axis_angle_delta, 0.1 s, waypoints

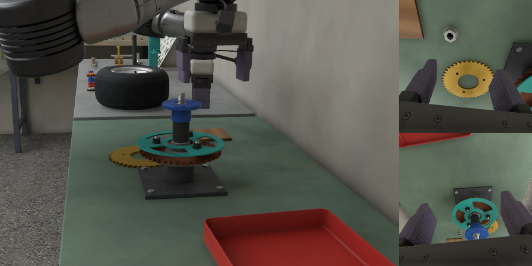R 505 -334 272, 0 0 -100, -97 -23 0, 94. L 513 74 140, 0 0 -100, 0 -100 0, 77. Base. Camera 419 -1238 418, 7 96 -27, 100 -6 3

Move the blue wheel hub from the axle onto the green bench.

right position: 0.1 -0.1 0.0
left position: -0.9 -2.5 2.2; rotation: 0.00 0.02 -1.00 4.5; gripper: 9.4
base: 0.0 0.0 0.0
